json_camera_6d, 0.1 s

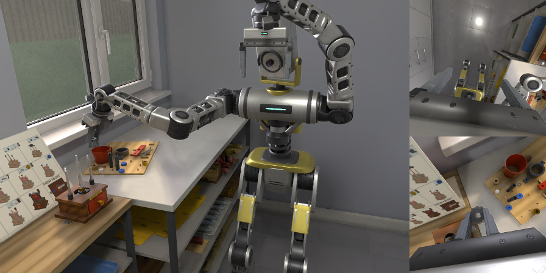R -433 8 1263, -38 76 52, 50 -30 81, 25. L 166 -173 899, 3 94 33, -93 -10 35, 110. Base. Camera 624, -3 -94 -33
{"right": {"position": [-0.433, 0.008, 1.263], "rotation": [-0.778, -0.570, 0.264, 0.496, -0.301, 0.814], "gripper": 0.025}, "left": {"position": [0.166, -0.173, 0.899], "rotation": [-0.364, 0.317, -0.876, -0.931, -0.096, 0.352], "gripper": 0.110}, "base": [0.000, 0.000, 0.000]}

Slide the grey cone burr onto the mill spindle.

{"right": {"position": [-0.424, 0.012, 1.209], "rotation": [-0.801, -0.554, 0.228, 0.450, -0.306, 0.839], "gripper": 0.000}, "left": {"position": [0.166, -0.173, 0.899], "rotation": [-0.364, 0.317, -0.876, -0.931, -0.097, 0.352], "gripper": 0.110}, "base": [0.000, 0.000, 0.000]}
